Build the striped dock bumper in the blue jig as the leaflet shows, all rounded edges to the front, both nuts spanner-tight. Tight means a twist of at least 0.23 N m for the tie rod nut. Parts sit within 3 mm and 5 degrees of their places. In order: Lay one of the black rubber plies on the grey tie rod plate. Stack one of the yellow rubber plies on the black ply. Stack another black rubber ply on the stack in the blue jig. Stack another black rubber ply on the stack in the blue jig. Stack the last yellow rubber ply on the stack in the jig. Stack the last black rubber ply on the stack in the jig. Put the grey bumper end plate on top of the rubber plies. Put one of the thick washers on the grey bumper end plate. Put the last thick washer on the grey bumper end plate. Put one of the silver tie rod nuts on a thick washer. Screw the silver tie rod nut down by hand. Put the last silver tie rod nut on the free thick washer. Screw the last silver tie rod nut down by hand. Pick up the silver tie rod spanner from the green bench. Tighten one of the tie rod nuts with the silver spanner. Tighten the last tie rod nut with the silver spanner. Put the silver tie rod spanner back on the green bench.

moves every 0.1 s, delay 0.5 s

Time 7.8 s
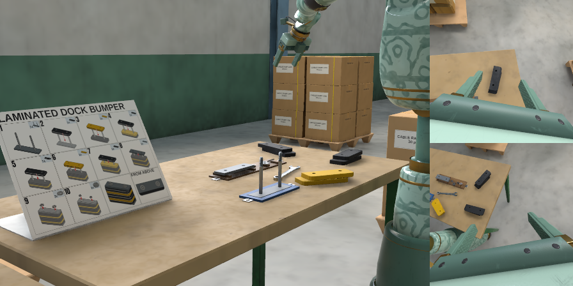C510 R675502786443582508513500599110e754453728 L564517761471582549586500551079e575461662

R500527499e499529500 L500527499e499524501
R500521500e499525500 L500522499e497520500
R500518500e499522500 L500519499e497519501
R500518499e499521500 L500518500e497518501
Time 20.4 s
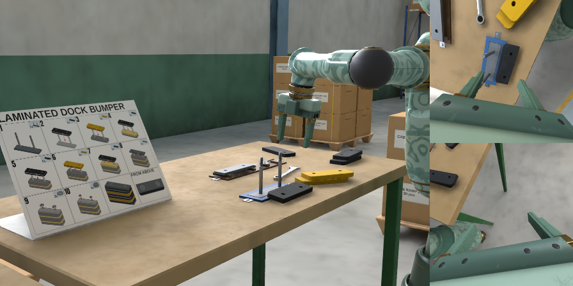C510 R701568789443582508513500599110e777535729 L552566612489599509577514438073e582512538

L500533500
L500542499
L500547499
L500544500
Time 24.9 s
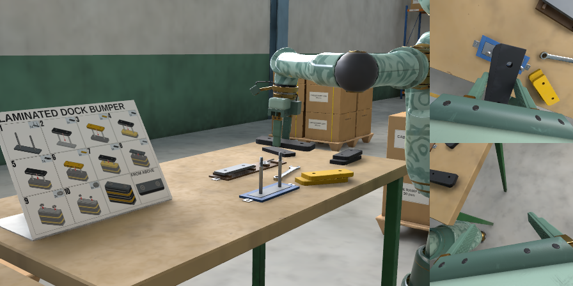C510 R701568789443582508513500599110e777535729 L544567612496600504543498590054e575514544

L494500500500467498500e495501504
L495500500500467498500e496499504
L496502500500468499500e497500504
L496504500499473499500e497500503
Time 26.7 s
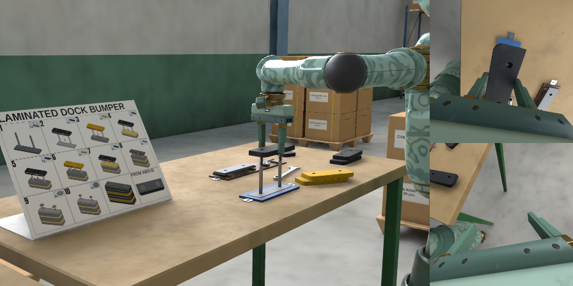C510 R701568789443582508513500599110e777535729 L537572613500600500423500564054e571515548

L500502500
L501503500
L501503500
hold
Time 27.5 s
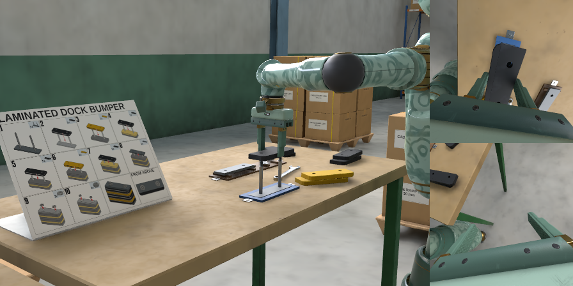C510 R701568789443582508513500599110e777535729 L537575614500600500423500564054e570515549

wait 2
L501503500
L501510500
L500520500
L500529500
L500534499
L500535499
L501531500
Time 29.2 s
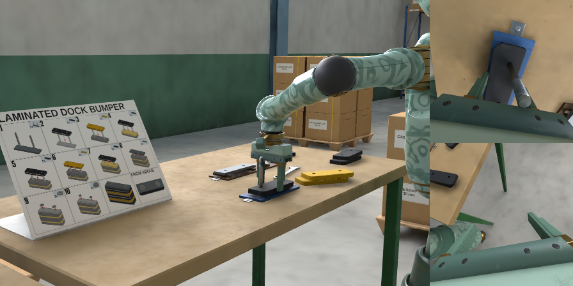C510 R701568789443582508513500599110e777535729 L538600614500600500423500564054e566517554

hold
hold
L501497500
L501491500
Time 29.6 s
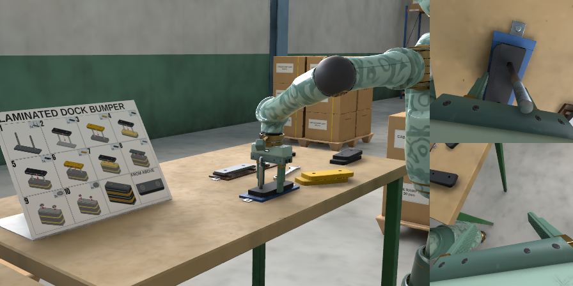C510 R701568789443582508513500599110e777535729 L538600614500600500423500564056e566517554

L500479500
L499466500
L500456500
L501449499
L501452503500505499500
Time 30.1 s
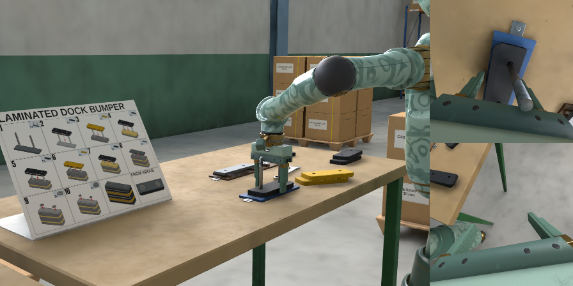C510 R701568789443582508513500599110e777535729 L538600614500600500423500564072e566517554

L502463508500514498500
L503476514501522496500
L504489518502528495500
L504497520503532495500
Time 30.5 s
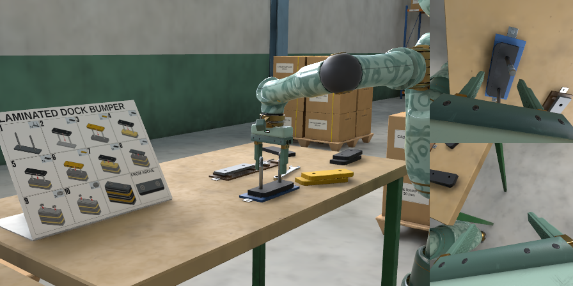C510 R701568789443582508513500599110e777535729 L538584614499600500423499564072e569515550

L504500520504533496500
L504500520505533496500
L504500520506533496500
L504500520506532497500
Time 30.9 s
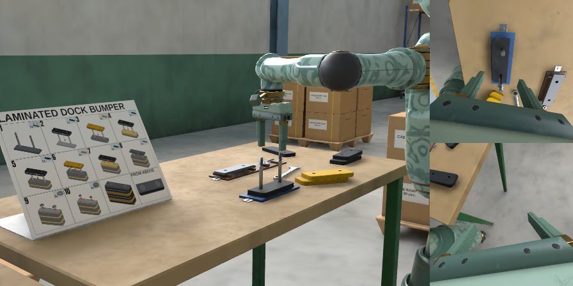C510 R701568789443582508513500599110e777535729 L538570618503600502441501580072e568514551

L504499520507532497500
L504499520507533497500
L504499519508532498500e491497515
L505500519509532498500
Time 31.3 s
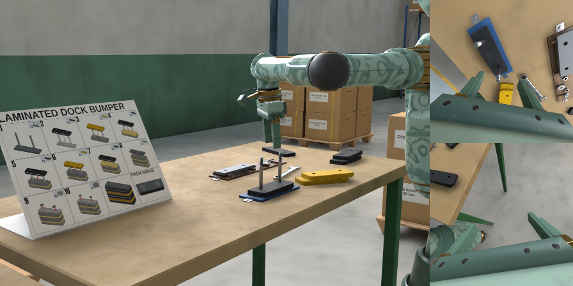C510 R701568789443582508513500599110e777535729 L540570627511599504486497599072e563514557

L506500517509532498500
L508502515510532498500
L510502513511531498500
L512503511511531498500
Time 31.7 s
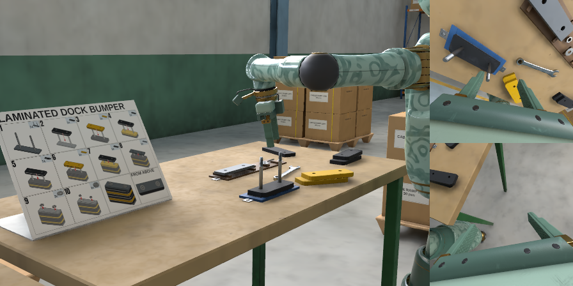C510 R701568789443582508513500599110e777535729 L542570636519598507534487593072e559515564

L514504509511531499500
L517506506512530499500
L519507503513530499500
L520508501514530499503
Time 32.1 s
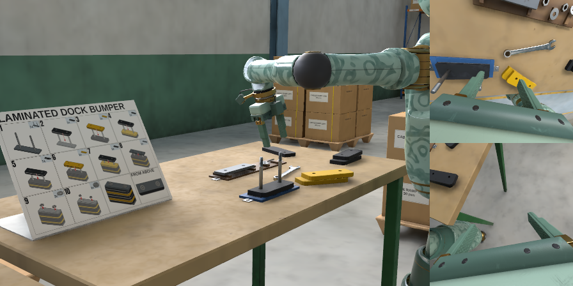C510 R701568789443582508513500599110e777535729 L544571643526596510572473564072e556514569

L520508501514530499500
L520508501514530500500
L521508501515530500500
L521508501516529500500
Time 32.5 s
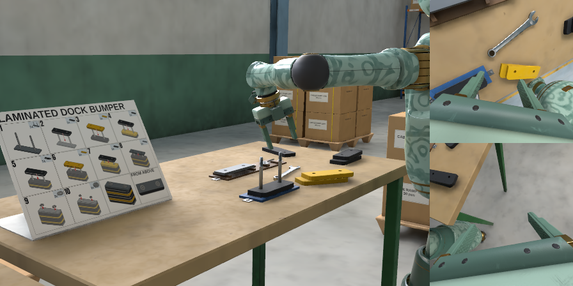C510 R701568789443582507513500599110e777535729 L551573647534593513591464520072e555515571

L521508501517529500500
L521508501517529501503
L520508501517529501500
L520508501517527501500
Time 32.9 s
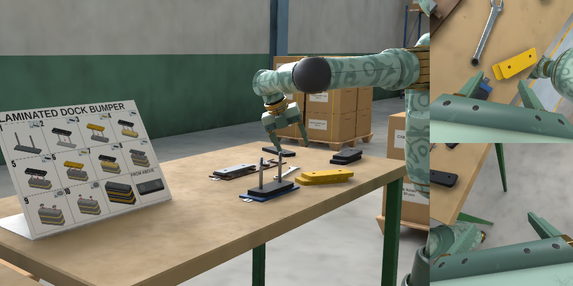C510 R701568789443582507513500599110e777535729 L560577647540590516589465471075e556517569

L518507501516524501500
L514505501513519501500e500499500
L510503500509513500500
L506502500505507500500
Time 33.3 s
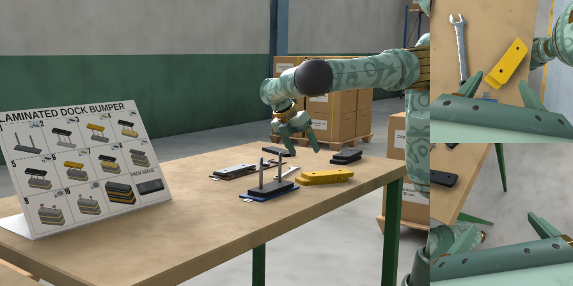C510 R701568789443582508513500599110e777535729 L569580648547586519567479429078e557518568

hold
hold
hold
L502504500
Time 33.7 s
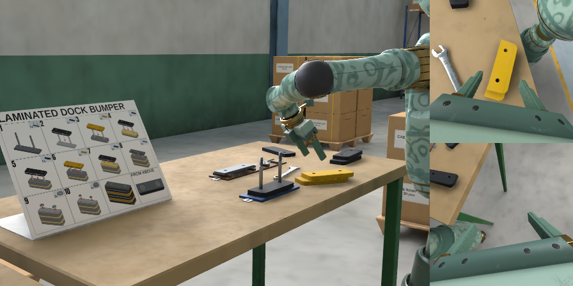C510 R701568789443582508513500599110e777535729 L576583649552583521540498408078e557519568

L504510500
L507519501
L509525501
L507523501
L503517500
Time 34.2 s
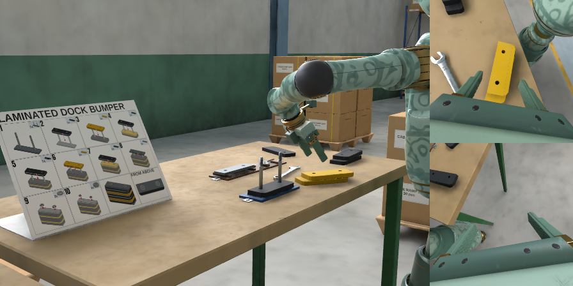C510 R701568789443582508513500599110e777535729 L577584648553582521536500407078e557519568

L501513500
L501510500
L501506500
hold
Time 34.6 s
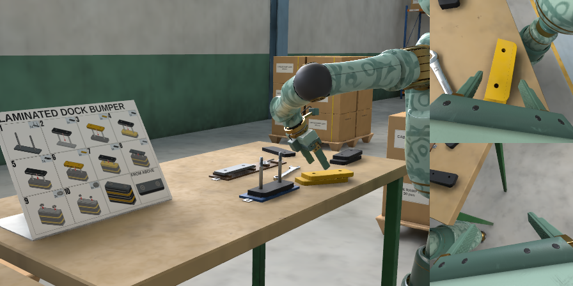C510 R701568789443582508513500599110e777535729 L579591649554582521536500407078e557522570

hold
hold
L499499499500501500471
hold
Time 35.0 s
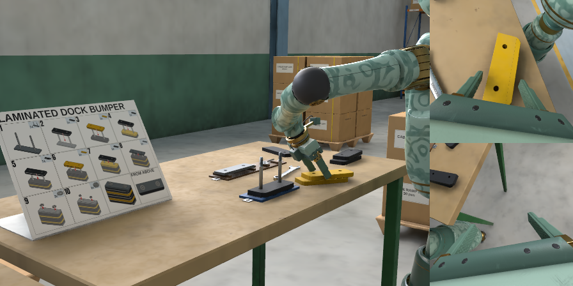C510 R701568789443582508513500599110e777535729 L580597649554582521537500407078e556524571

hold
L501500500
L501497500
L501492500
L498483498500498500493
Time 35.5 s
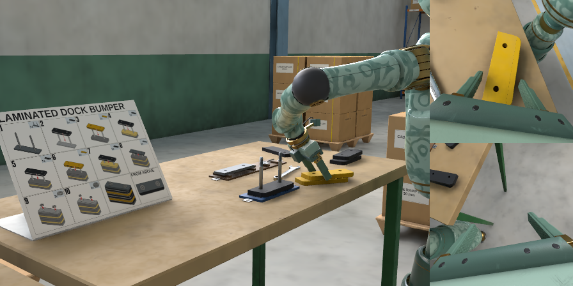C510 R701568789443582508513500599110e777535729 L580598649554582521536500407067e556524571

L494474495500497500500
L488466490500496500504
L482462485500494500500
L477462480500493500500
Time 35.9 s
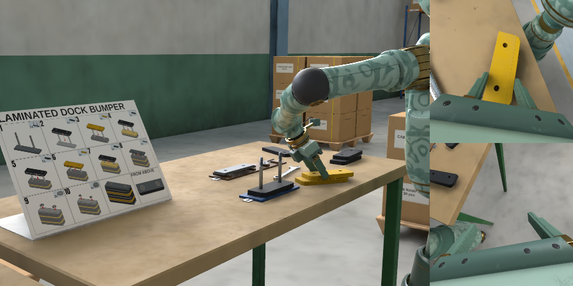C510 R701568789443582508513500599110e777535729 L580598649554582520536500407054e556524571

L473465476500492500500
L469472474499490500500
L465479472499489500500
L463485469500488500500
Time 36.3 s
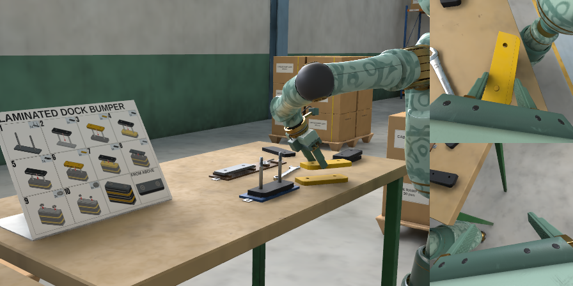C510 R701568789443582507513500599110e777535729 L577587647552582522539500408054e558520566

L461491467500488500500
L461496467500488500500e511500486
L461499468500488500500
L463500470501489500500
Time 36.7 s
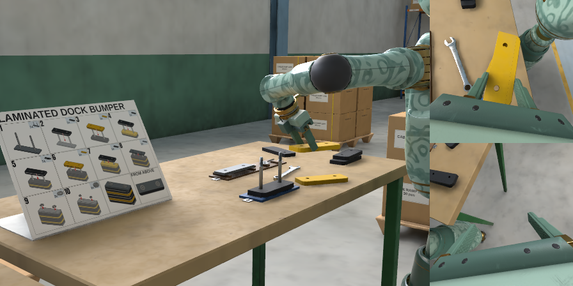C510 R701568789443582508513500599110e777535729 L566573637548583528551500414054e565515555

L467502472501490499500
L475505478500492499500
L485508487500495500500
L494508495
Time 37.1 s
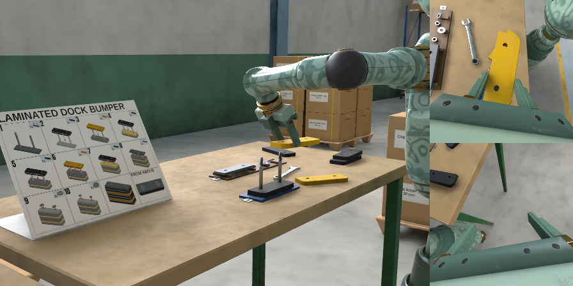C510 R701568789443582508513500599110e777535729 L550569623543583537565500424054e572513547

L498504499
hold
hold
hold
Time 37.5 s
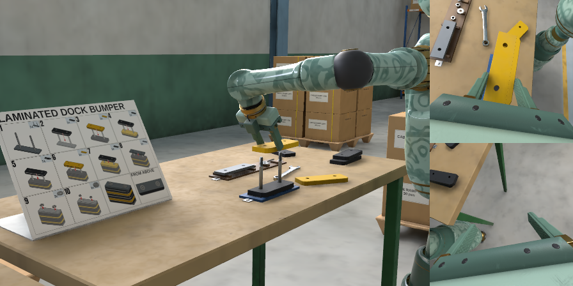C510 R701568788443582508513500599110e777535729 L536569612538582544576500434054e573513546

L500500500
L500502500500499500500
L500503500
L501504499
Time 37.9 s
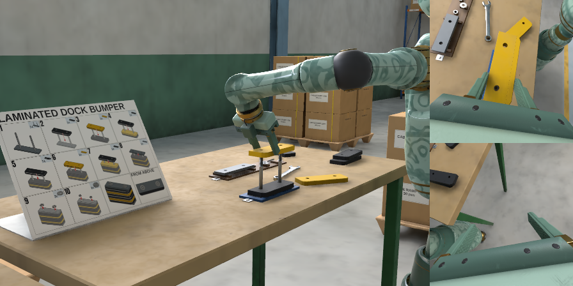C510 R701568789443582508513500599110e777535729 L535572611537582544577500436054e573513546

L501504499
L500504500
L500502500
hold
hold
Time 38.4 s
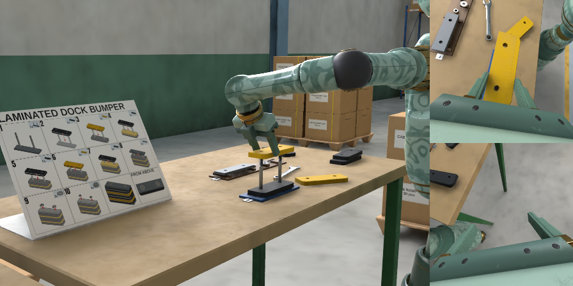C510 R701568789443582508513500599110e777535729 L534573611536582544577500436054e573513546

L500506499
L500514499
L500526500
L500535500
